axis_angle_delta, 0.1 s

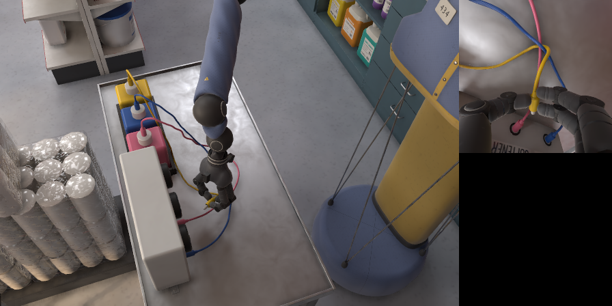R 788 -71 75, 18 17 -97, -46 89 7, 7, tips 0 -18 160, 15 10 160, -15 14 162. Camera 995 572 1275, -22 -54 -81, -92 38 0

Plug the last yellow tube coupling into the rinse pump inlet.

position: 1.0 -2.3 -0.4; rotation: -0.08 -0.07 -0.99 9.6; gripper: 0.0; thumb: 0.0 2.6 -1.8; index: 0.0 -2.0 -1.2; middle: 0.0 -2.3 -1.4
